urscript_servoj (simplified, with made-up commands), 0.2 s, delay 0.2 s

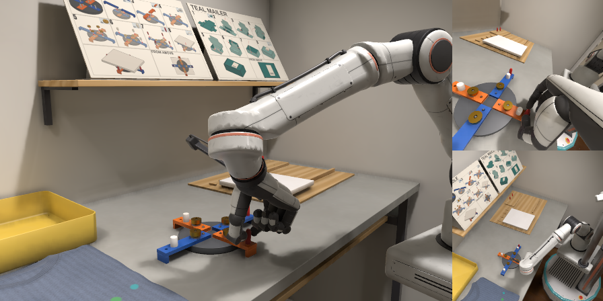R joints -78 37 77 -66 120 126, 302 508 34, 25 4 -97, 18 -98 0, 8, tips 25 45 155, 25 87 157, 9 63 98, -14 58 86, -32 57 80. Torso joints 368. Base. Camera -278 972 358, 81 -56 -18, -57 -82 0
servoj([-1.3595, 0.6541, 1.3402, -1.1449, 2.0878, 2.1995])
rq_move(240)
set_thumb([0.025, 0.045, 0.155])
set_index([0.025, 0.087, 0.157])
set_middle([0.009, 0.063, 0.098])
set_ring([-0.014, 0.058, 0.086])
set_little([-0.032, 0.057, 0.080])
set_torso([0.368])
set_base([0.000, 0.000, 0.0000])

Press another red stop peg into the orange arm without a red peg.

servoj([-1.3599, 0.6393, 1.3219, -1.1748, 2.1347, 2.1575])
rq_move(242)
set_thumb([0.024, 0.046, 0.154])
set_middle([0.008, 0.062, 0.105])
set_ring([-0.014, 0.056, 0.093])
set_little([-0.031, 0.057, 0.083])
set_base([0.000, 0.000, -0.0001])
